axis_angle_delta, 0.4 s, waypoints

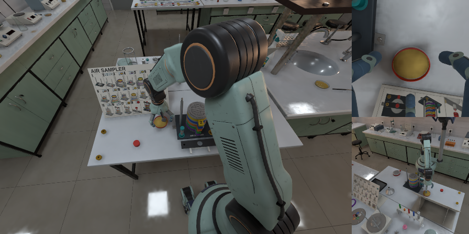R 449 196 76, 0 0 -100, 38 93 0, 98, tips 0 -57 147, 49 28 147, -49 28 147. Base. Head -12 56. Camera 43 195 679, 55 -12 -83, -21 -98 0

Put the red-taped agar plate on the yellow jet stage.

position: 1.5 0.4 -3.0; rotation: 0.48 -0.72 0.51 0.7; gripper: 9.9; thumb: 0.0 0.0 0.0; index: 0.0 0.0 0.0; middle: 0.0 0.0 0.0
